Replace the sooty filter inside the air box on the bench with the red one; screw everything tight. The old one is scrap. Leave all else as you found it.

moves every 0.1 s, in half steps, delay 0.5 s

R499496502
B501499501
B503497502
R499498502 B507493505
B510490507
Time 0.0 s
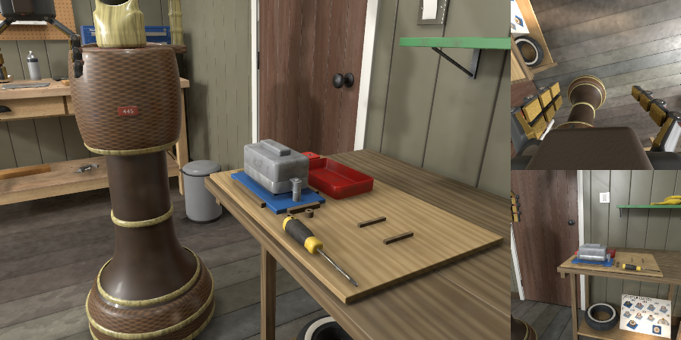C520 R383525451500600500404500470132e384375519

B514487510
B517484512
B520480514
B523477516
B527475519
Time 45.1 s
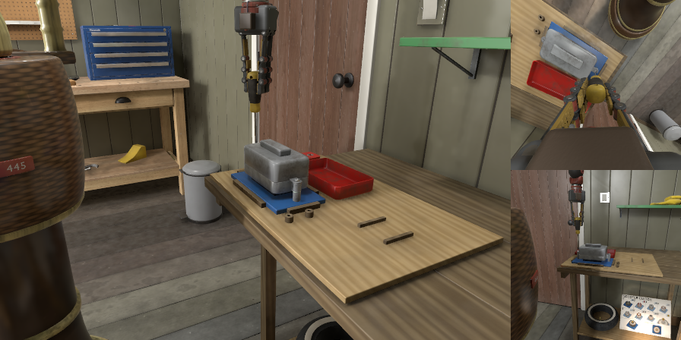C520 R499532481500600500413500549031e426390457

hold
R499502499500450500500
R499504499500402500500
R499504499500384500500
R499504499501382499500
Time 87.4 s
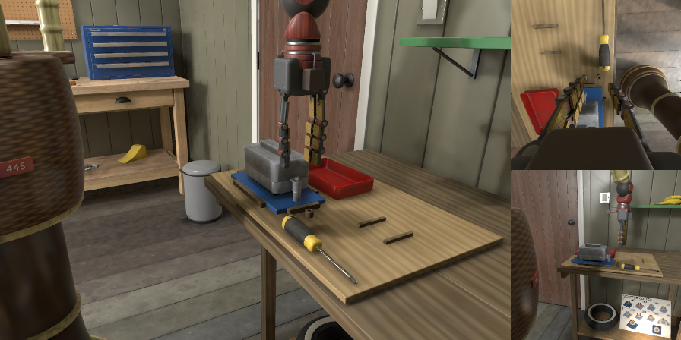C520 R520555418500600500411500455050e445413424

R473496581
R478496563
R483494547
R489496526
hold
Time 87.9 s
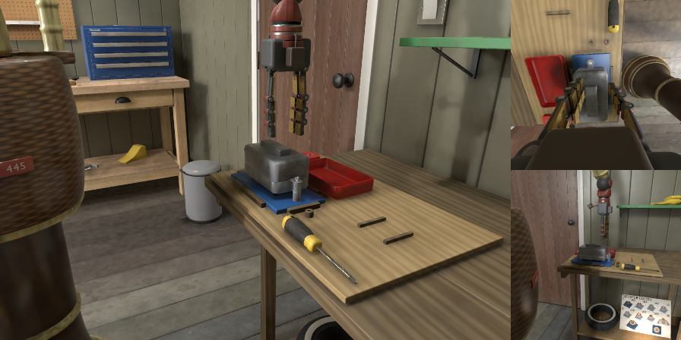C520 R514549446500600499411500455050e440406439

hold
hold
R499528499
R500556500
R497562500500498500500
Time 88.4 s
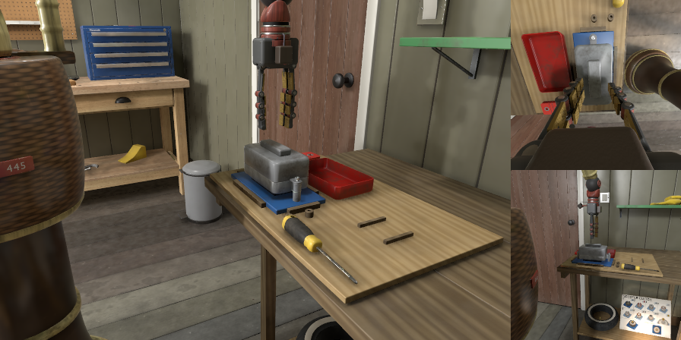C520 R510549459500600500411500455050e437404447

R500544500
R496522498
hold
R497494500
hold
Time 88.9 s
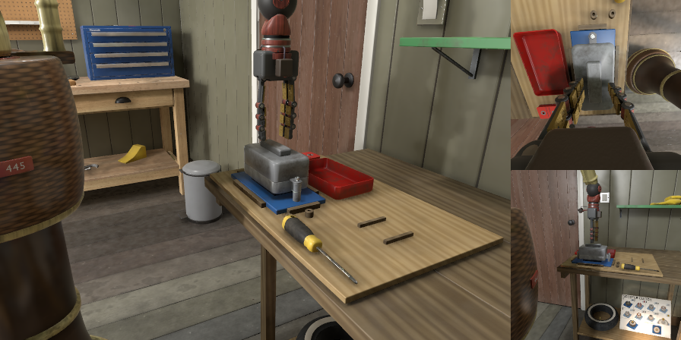C520 R511557459499600500411499454050e440409448

hold
hold
hold
R500496500
hold
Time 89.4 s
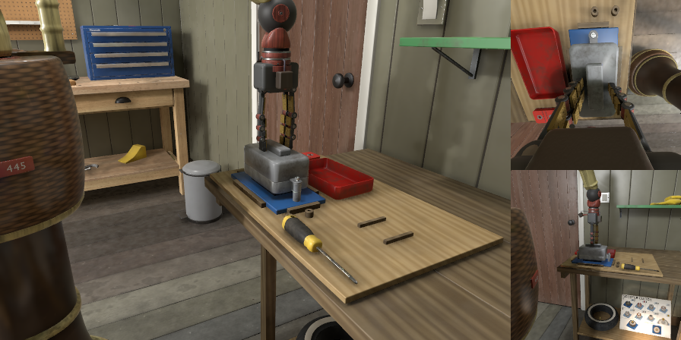C520 R511562459500600500411500454050e442412448

R497496500
hold
hold
R497496500500500500472
hold
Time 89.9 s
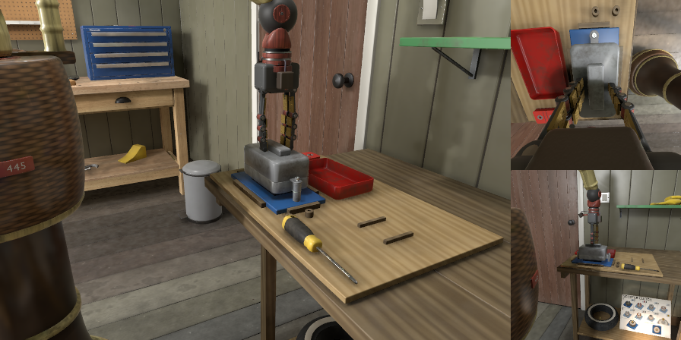C520 R511562459500600500411500454050e443413448

hold
hold
hold
hold
hold
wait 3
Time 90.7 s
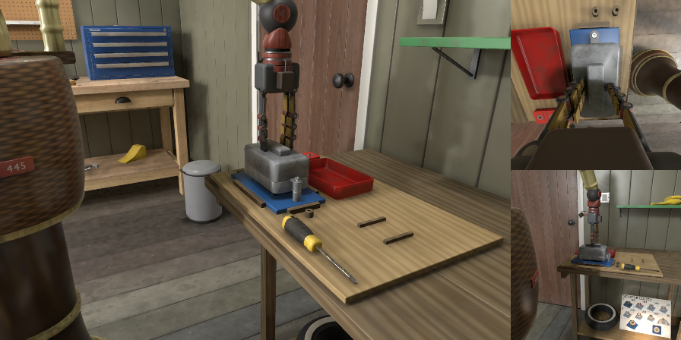C520 R511562459499600500411500454045e443413448

hold
hold
hold
hold
hold
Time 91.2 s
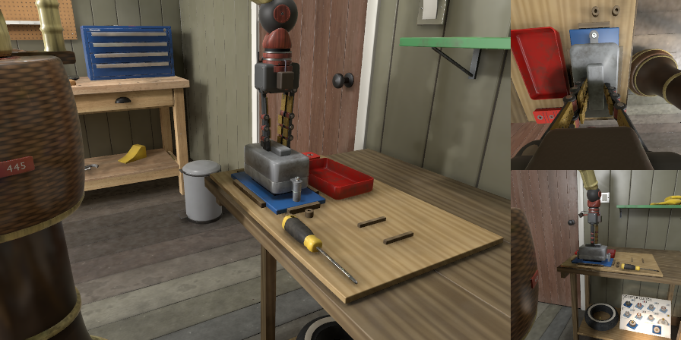C520 R511562459499600500411500454032e443413448

hold
hold
R494496500
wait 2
R497496500
hold
R497494500
R499492499
R499490499
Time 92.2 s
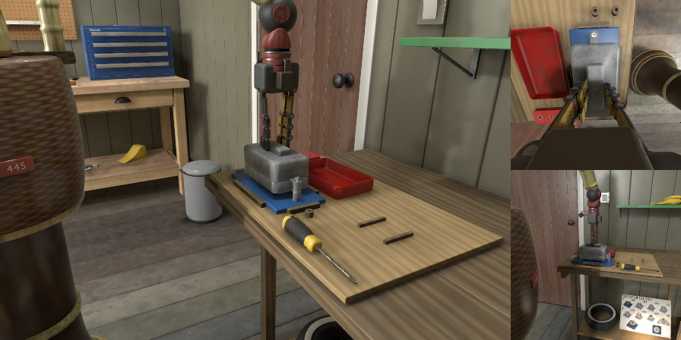C520 R511562459500600500411500454031e443413448

R497486500
R497484500
R497484500
R497484500
R497486500
R497488500
hold
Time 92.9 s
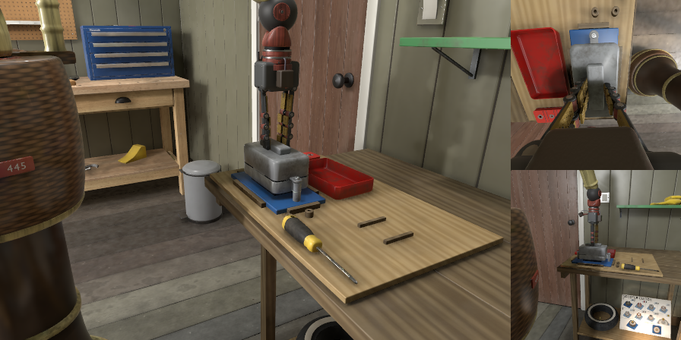C520 R511561459499600500411500454031e442412448

hold
hold
R496470501
R499442496
R510424472500500497500
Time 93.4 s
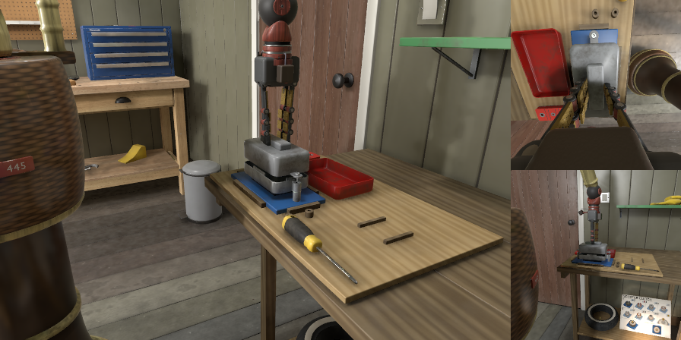C520 R511559459500600500411500454031e441410448

R523430445
R540456416
R553484394
R556500386
R557498387
R552496390
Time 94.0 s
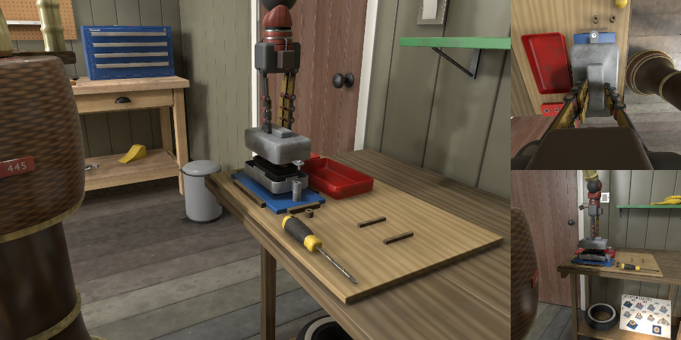C520 R512550457500600500411500454031e438404446

R550492388
R552494387
R552496387
R553502388
R551512395
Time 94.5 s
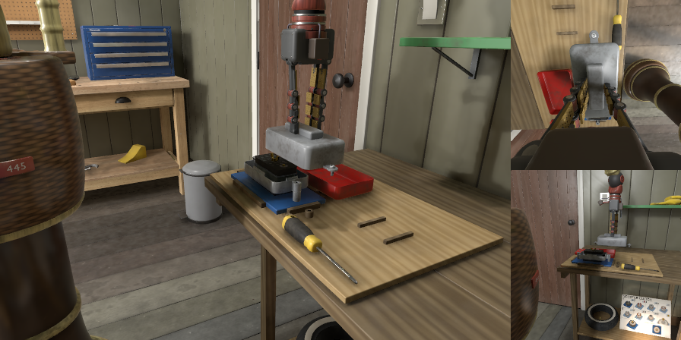C520 R526545429500600501411500454031e444408431

R534548424
R517584458
R504594486
R500582500
R497562505
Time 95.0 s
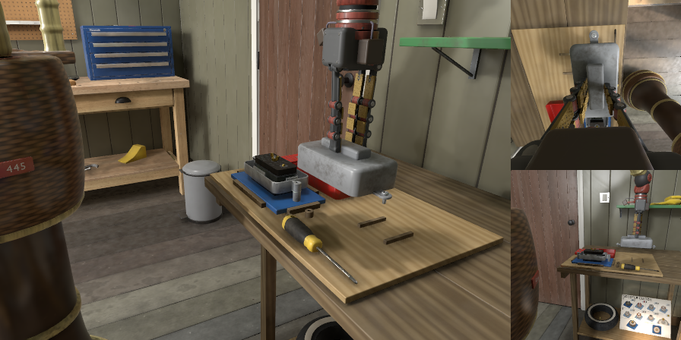C520 R540546399500600501411500454031e452420416

R496544504
R496524501
R496516501
R497508503
R497506503
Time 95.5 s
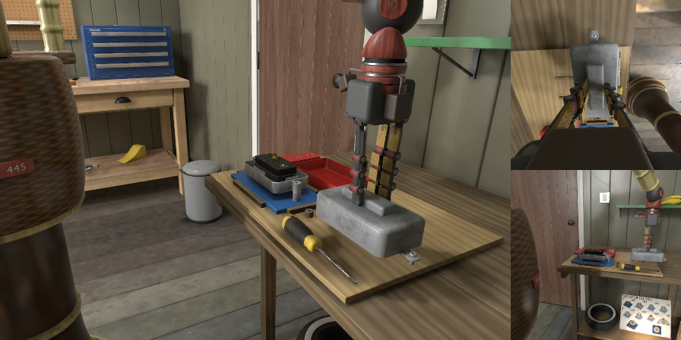C520 R546565387500600500411500454031e458440409

R496504501
R497504500
hold
R497498500
hold
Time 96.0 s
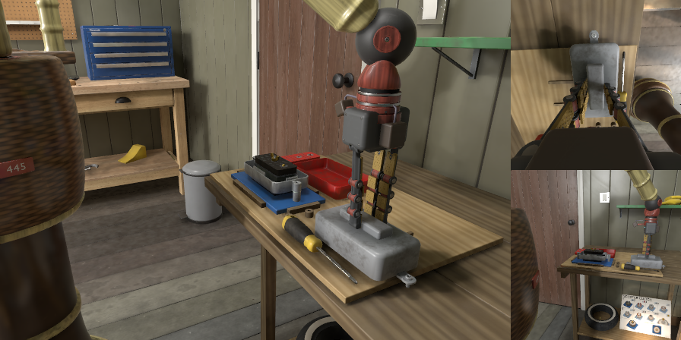C520 R546574387500600500411500454031e460446409

hold
R496496501500500500519
hold
hold
hold
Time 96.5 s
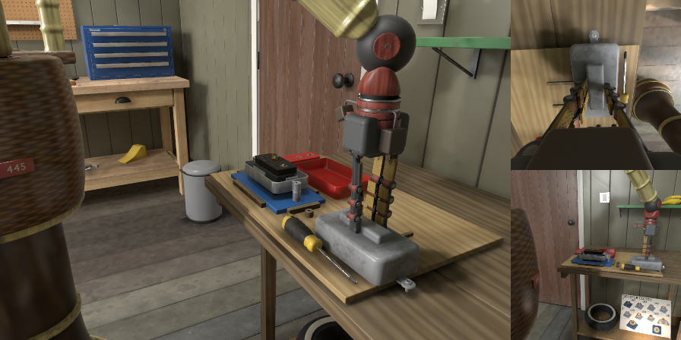C520 R546576387500600500411500454031e460447409

hold
hold
hold
hold
hold
hold
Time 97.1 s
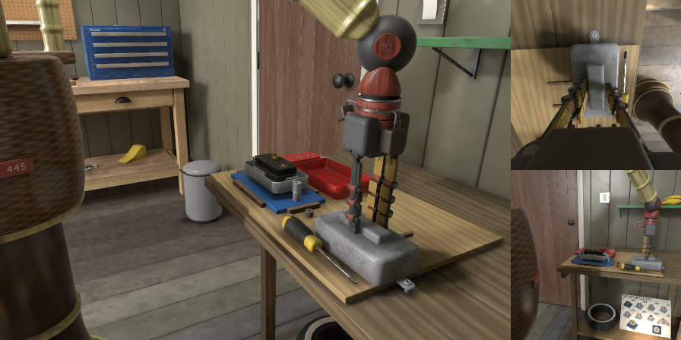C520 R546576387500600500411500454040e460448409

R494464500499500499492
R493432504
R487410522
R472416547
R460438573
R451464592
R446482602
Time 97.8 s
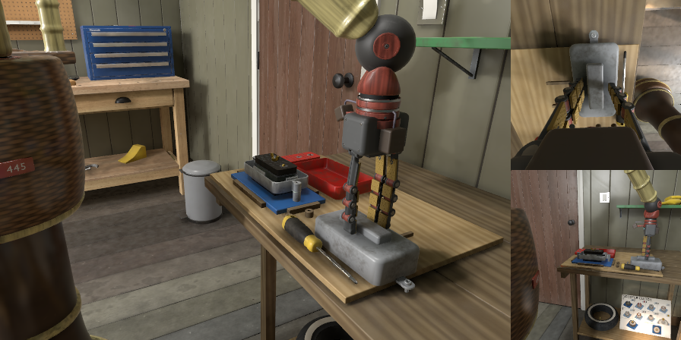C520 R546575387500600500411500454050e460446409

R449480599
R446480599
R446480599
R445486600
R446492599
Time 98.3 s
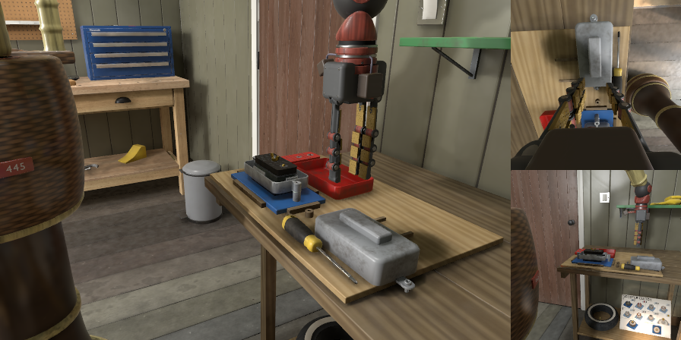C520 R538557402501600499411501454042e453425417

R446502599
R449506593501502501500
R454510584
R459510571501500501500
R467508556
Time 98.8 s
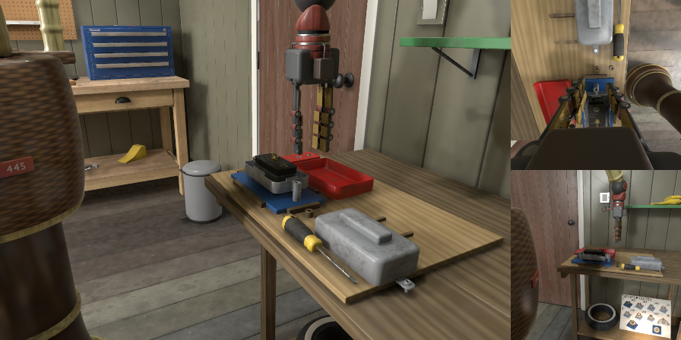C520 R525554429501600499411501454042e446412432

R476506543
R486500523
R493498507
hold
hold
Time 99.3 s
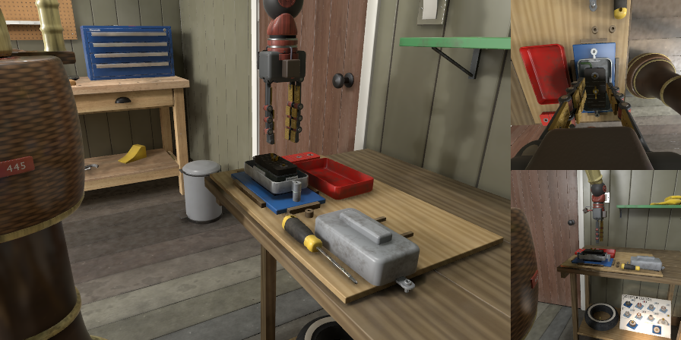C520 R513556453501600499411500454042e441409445

R500524500
R501550501
R500556500
R500540500
R496520498
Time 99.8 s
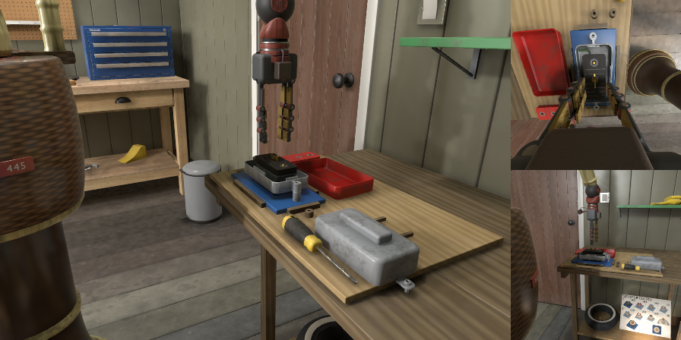C520 R510557459500600499411500454042e441409448

hold
hold
hold
R499498501500500500468
hold
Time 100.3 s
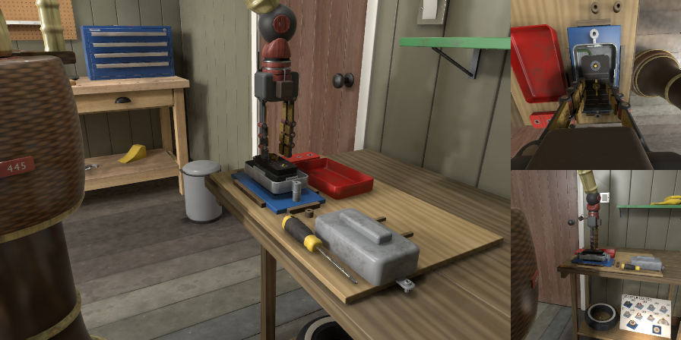C520 R511568459500600500411500454042e445417449

R497496500
hold
hold
hold
hold
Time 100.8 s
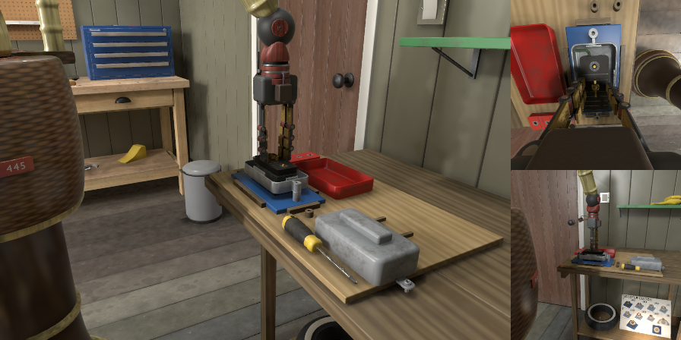C520 R511569459500600500411500454042e445417449

hold
R497496500500494500500
R497496500501454499500
R499496499501412499500
R499496499500392500500
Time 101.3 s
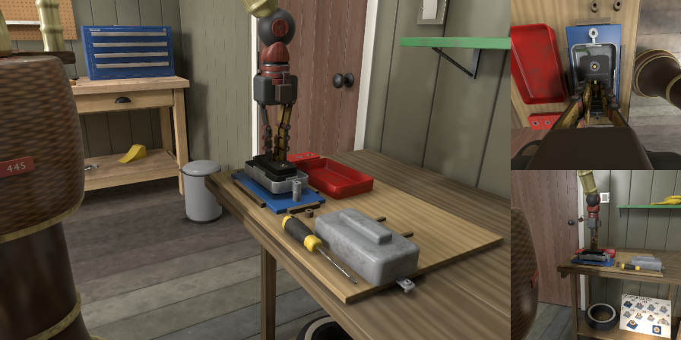C520 R511569459500600500411500454014e445417449

R499496501500388500500
R499496501500388500500
R499496501501388499500
R499496501501388499500
R499496501500388500500
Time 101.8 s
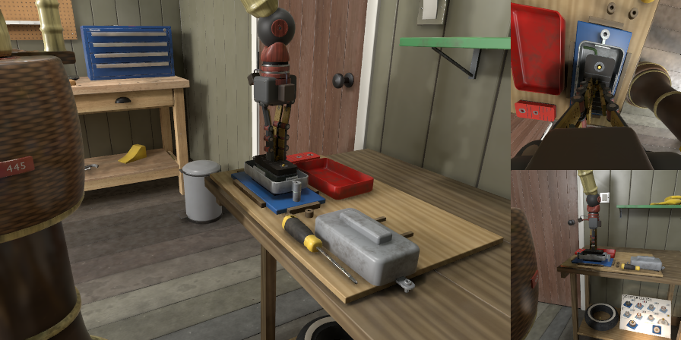C520 R511569459500600500431500428013e445417448

R499496501499388499500
R500496503501388499500
R500496503501386499500
R500496503501386499500
R498496504501388499500
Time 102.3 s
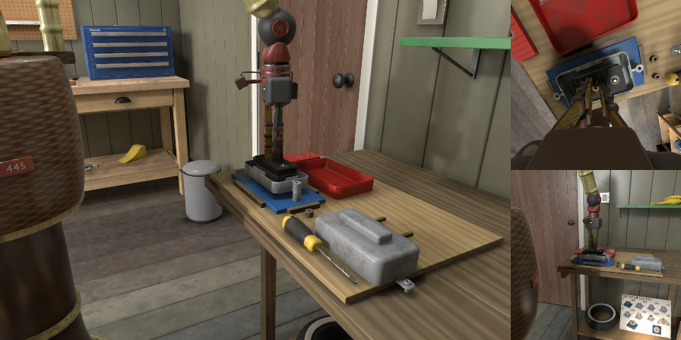C520 R511569459500600500527501404013e445417448

R498496504501388499500
R498496504500388497500
R498496504500388497500
R498496504501388499500
R497496503501388499500
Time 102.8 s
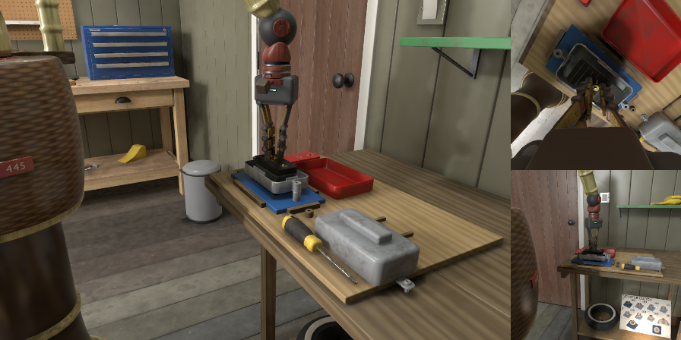C520 R511569459500600500597500475013e446417449

R497496503501388499500
R496496504500396500500
R497496503500434500500
R497496503501474499500
R497496503501496499500
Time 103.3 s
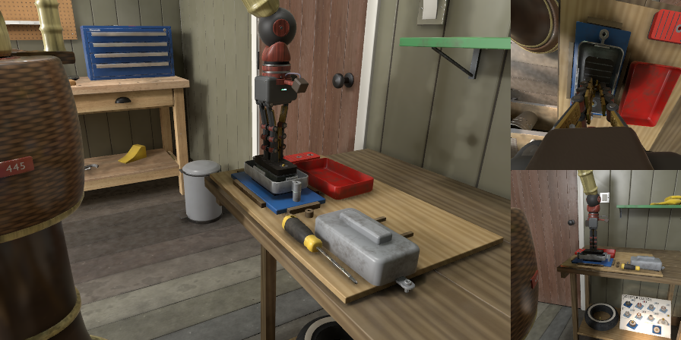C520 R511569459500600500571500571013e446417449

hold
hold
R497496500500500500500
hold
hold
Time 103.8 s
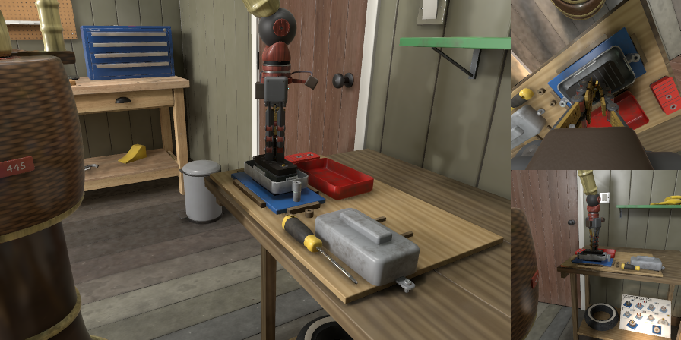C520 R511569459500600500507500600013e445417449

hold
R497496500500500500529
R497496500501502499500
R496496501
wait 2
R497496500
hold
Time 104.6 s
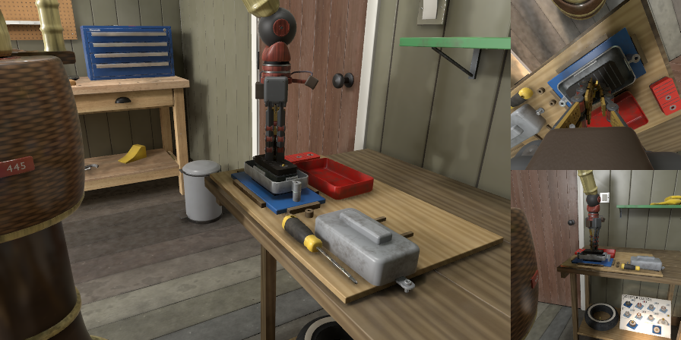C520 R511569459500600500506501600013e446417449

hold
R497496500500504500500
R497496500500540500500
R497496500500586500500
R497496500500614500500
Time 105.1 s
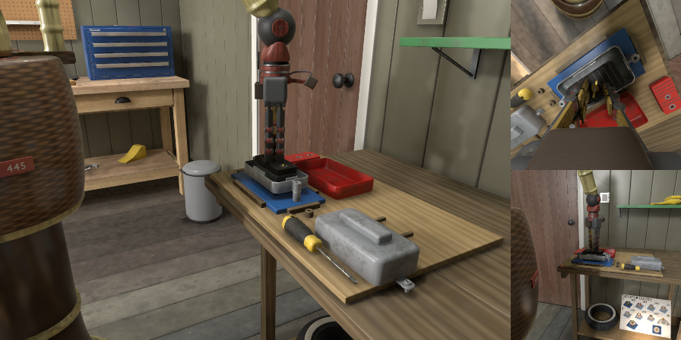C520 R511569459500600500507500600034e445417449

R497496500500620500500
R499496499500620500500
R499496499500620500500
R497496500500622500500
R497496500500622500500
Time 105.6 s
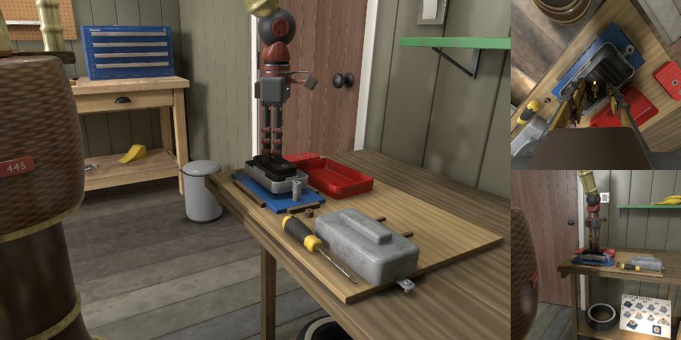C520 R511569459500600500537500593042e445417449

R497496500500620500500
R496496498500620500500
R496496498501620501500
R497496500501620501500
R497496500500620500500
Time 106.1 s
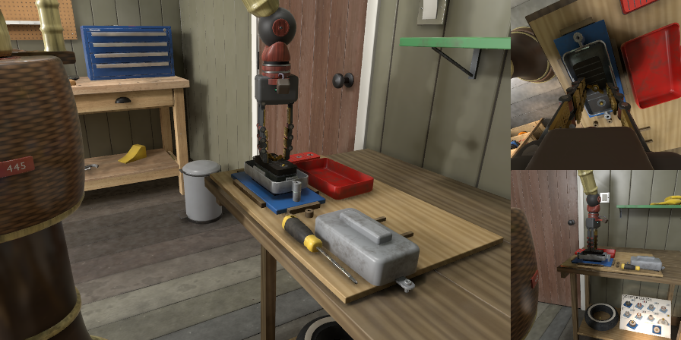C520 R511569459500600500600500507042e445417449

R497496500500620500500
R496496498500620500500
R496496498500620500500
R497496500500620500500
R496496501500622500500
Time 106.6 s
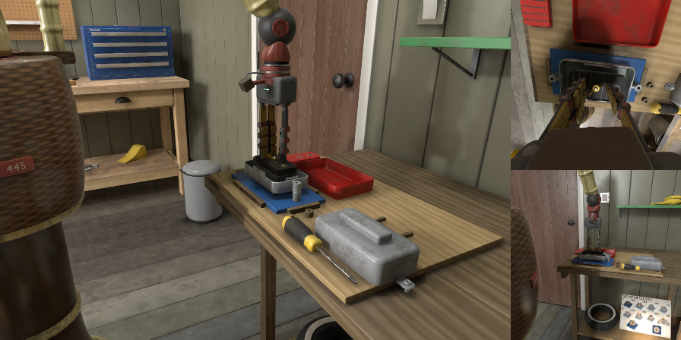C520 R511569459500600501549501413042e446417448

R496496501501622501500
R496496501501620501500
R497496500500620500500
R497498500500620500500
R497496500500620500500
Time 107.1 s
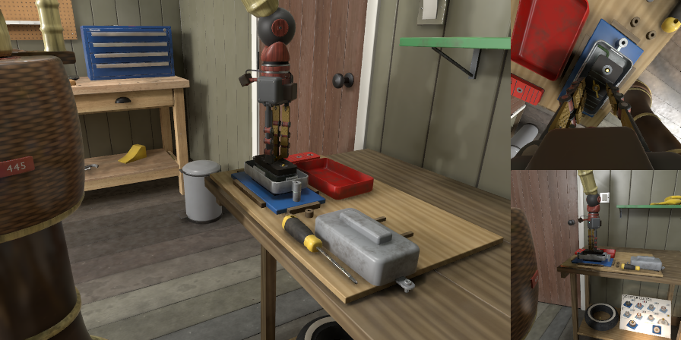C520 R511569459500600500444500417042e446417449

R497496500500620500500
R496496501500620500500
R496496501500618500500
R497496500500580500500
R497496500500532500500
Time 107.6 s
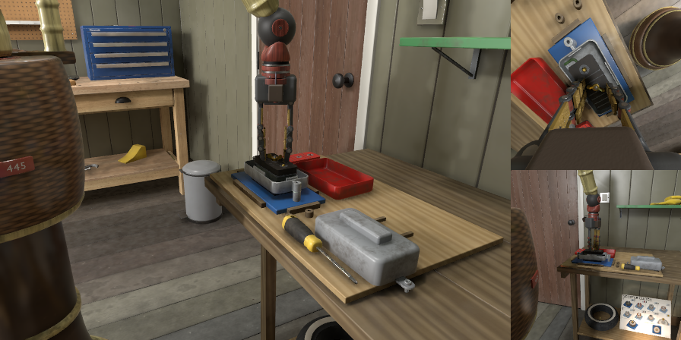C520 R511569459500600500401500515042e446417449

hold
R497496500500500500500
R497496500500500500468
hold
hold
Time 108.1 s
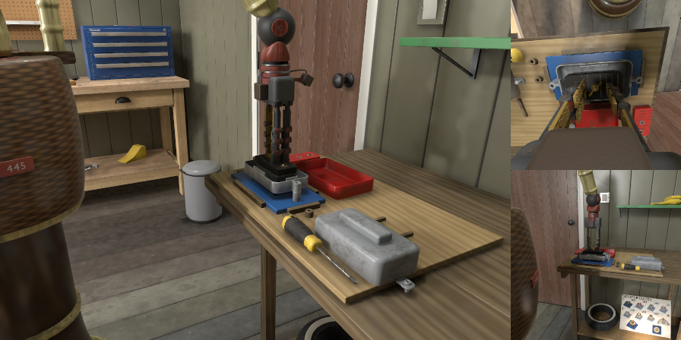C520 R511569459500600500460500592042e446416449

hold
hold
hold
hold
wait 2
R496496501
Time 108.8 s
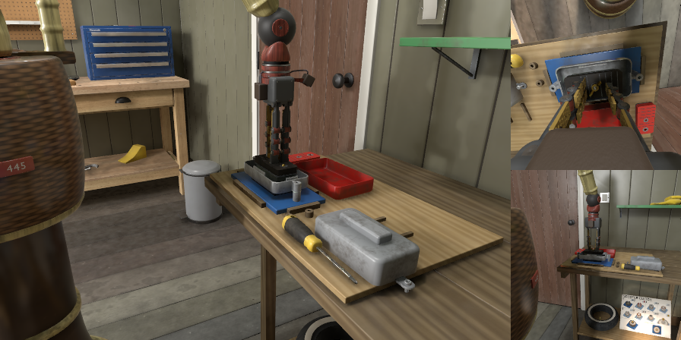C520 R511569459500600500463500593037e446416449

R496496501500496500500
R496496501500460500500
R496496501500412500500
R494496500500386500500
R494496500500380500500
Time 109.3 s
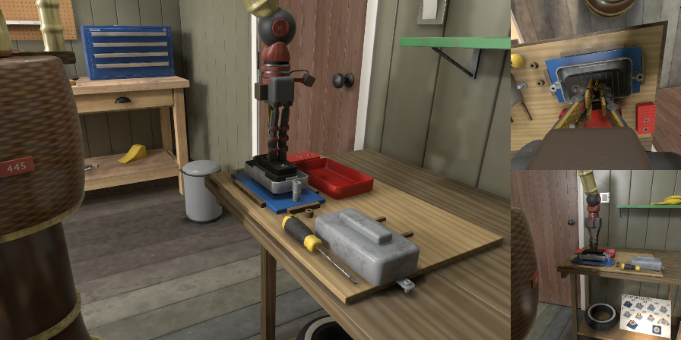C520 R511569459500600500463500593013e446416449

R496496498500378500500
R496496498500378500500
R496496498500380500500
R496496498500380500500
R497496497500380500500
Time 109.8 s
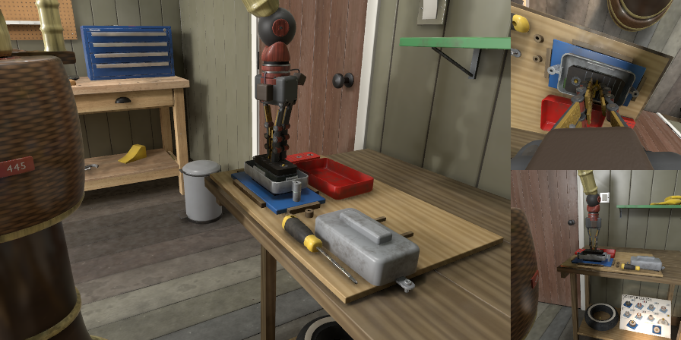C520 R511569459500600500421500561013e446416449

R497496497500378500500
R499496499500378500500
R499496499500380500500
R499496499500380500500
R500496500500380500500
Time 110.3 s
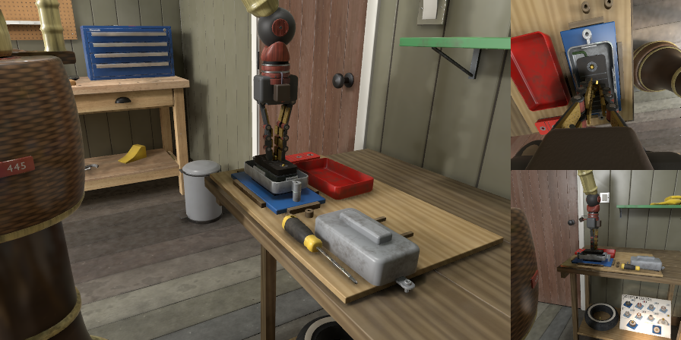C520 R511569459500600500411500455013e446416449

R500496500500380500500
R500496500500378500500
R500496500500378500500
R499496501501380499500
R499496501501380499500
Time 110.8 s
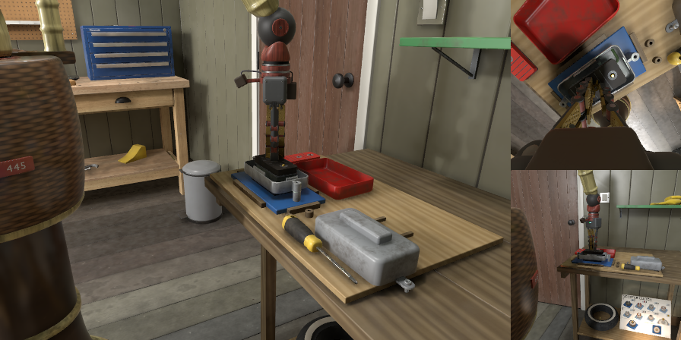C520 R511569459500600500502500400013e446416449

R499496501500378500500
R499496501499378499500
R497496503500380497500
R497496503501380499500
R497496503500380500500
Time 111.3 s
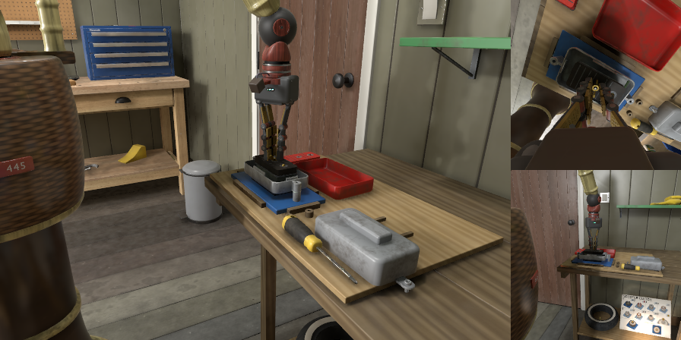C520 R511569459500600500591500458013e446417449

R497496503500380500500
R496496501500382500500
R496496501501418499500
R496496501501466499500
hold
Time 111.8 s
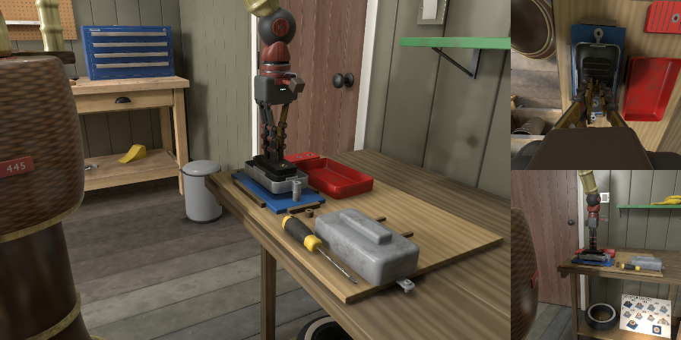C520 R511569459500600500577500564013e446416449

hold
R496496501500502500529
hold
R497496500
hold
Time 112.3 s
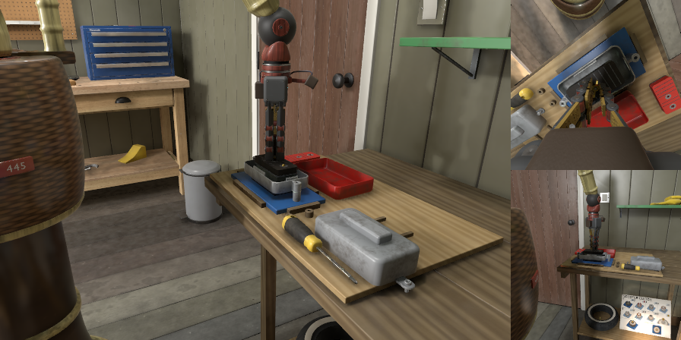C520 R511569459500600500507500600012e446416449

hold
hold
hold
hold
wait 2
R496496501500518500500
